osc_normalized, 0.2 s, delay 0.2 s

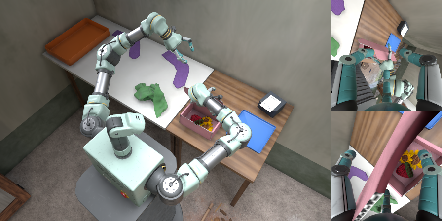R 596 -24 190, 51 4 -86, -86 -5 -51, 142, tips 0 -81 146, 71 41 147, -71 41 147. L 617 147 425, 35 -50 -79, 78 -31 54, 66, tips 0 41 147, 35 -21 147, -35 -21 147. Base. Camera -207 -428 1345, 43 38 -81, 64 -77 -2

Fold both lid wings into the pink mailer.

[0.020, -0.004, -0.041, 0.012, -0.106, 0.000, -1.00, 0.000, 0.000, 0.000, 0.000, 0.000, 0.000, 0.000, 0.000, 0.000, 0.005, -0.001, -0.002, 0.000, 0.000, 0.000, 0.07, 0.000, 0.000, 0.000, 0.000, 0.000, 0.000, 0.000, 0.000, 0.000, 0.000, 0.000, 0.000]
